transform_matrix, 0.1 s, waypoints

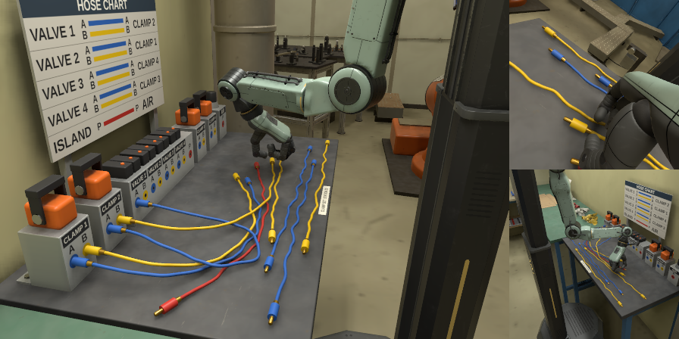R 338 -237 22, 13 -15 -98, -98 -16 -10, 12, tips 22 35 129, 23 78 130, 8 52 90, -14 48 80. Base. Camera 154 866 462, 19 -90 -39, -98 -21 0
matrix: 0.145 -0.981 0.127 0.338 -0.975 -0.164 -0.152 -0.237 0.170 -0.102 -0.980 0.022; gripper: 0.012; thumb: 0.022 0.035 0.129; index: 0.023 0.078 0.130; middle: 0.008 0.052 0.090; ring: -0.014 0.048 0.080
base: 0.000 0.000 0.000

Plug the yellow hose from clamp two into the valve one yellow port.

matrix: 0.162 -0.981 0.104 0.341 -0.972 -0.177 -0.157 -0.251 0.172 -0.075 -0.982 -0.002; gripper: 0.013; index: 0.023 0.079 0.130; middle: 0.008 0.053 0.089; ring: -0.014 0.048 0.079
base: 0.000 0.000 -0.001
